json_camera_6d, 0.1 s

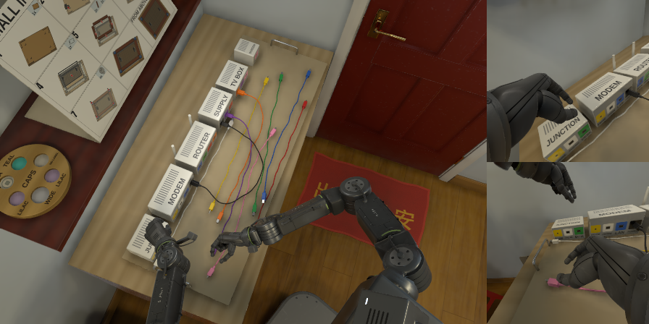R -84 310 1298, -47 83 30, -82 -54 22, 12, tips 13 22 104, 13 56 105, 5 37 62, -8 33 55, -18 33 50. L -248 195 1249, 3 -3 100, 77 64 0, 4, tips 12 -27 105, 13 -51 106, 5 -36 62, -8 -34 56, -18 -33 50. Base. Camera 1397, 3 -41 -91
{"right": {"position": [-0.084, 0.310, 1.298], "rotation": [-0.340, 0.140, -0.930, -0.815, -0.537, 0.218], "gripper": 0.012, "thumb": [0.013, 0.022, 0.104], "index": [0.013, 0.056, 0.105], "middle": [0.005, 0.037, 0.062], "ring": [-0.008, 0.033, 0.055], "little": [-0.018, 0.033, 0.050]}, "left": {"position": [-0.248, 0.195, 1.249], "rotation": [0.636, -0.770, -0.048, 0.771, 0.637, -0.004], "gripper": 0.004, "thumb": [0.012, -0.027, 0.105], "index": [0.013, -0.051, 0.106], "middle": [0.005, -0.036, 0.062], "ring": [-0.008, -0.034, 0.056], "little": [-0.018, -0.033, 0.050]}, "base": [0.000, 0.000, 0.000]}

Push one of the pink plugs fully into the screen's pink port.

{"right": {"position": [-0.096, 0.342, 1.323], "rotation": [-0.333, 0.144, -0.932, -0.824, -0.525, 0.213], "gripper": 0.012, "thumb": [0.013, 0.022, 0.104], "index": [0.012, 0.057, 0.105], "middle": [0.005, 0.037, 0.061], "ring": [-0.008, 0.034, 0.055], "little": [-0.017, 0.033, 0.050]}, "left": {"position": [-0.248, 0.196, 1.248], "rotation": [0.636, -0.770, -0.048, 0.771, 0.637, -0.004], "gripper": 0.004, "thumb": [0.012, -0.027, 0.105], "index": [0.013, -0.052, 0.106], "middle": [0.005, -0.036, 0.062], "ring": [-0.008, -0.034, 0.056], "little": [-0.017, -0.033, 0.050]}, "base": [0.000, 0.000, 0.000]}
